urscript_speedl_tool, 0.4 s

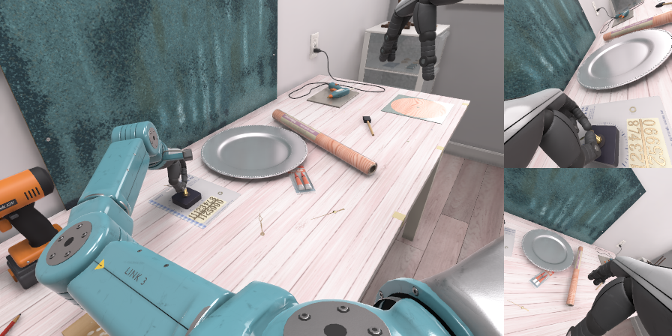R 253 151 545, 0 100 0, -19 0 98, 96, tips 15 -12 123, 21 106 124, 4 106 125. L -185 461 639, 16 99 3, 5 2 -100, 0, tips 18 -36 106, 19 -55 108, 6 -43 67. Camera 1254, -2 54 84, 100 3 0

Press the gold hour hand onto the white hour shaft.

speedl(in_tool([0.000, 0.000, 0.000, 0.00, 0.00, 0.00]), a=5) # right
rq_move(0) # right
set_thumb([0.000, 0.000, 0.000]) # right
set_index([0.000, 0.000, 0.000]) # right
set_middle([0.000, 0.000, 0.000]) # right
speedl(in_tool([-0.001, 0.000, 0.008, 0.00, 0.00, 0.00]), a=5) # left
rq_move(255) # left
set_thumb([0.000, 0.000, 0.000]) # left
set_index([0.000, 0.000, 0.000]) # left
set_middle([0.000, 0.000, 0.000]) # left
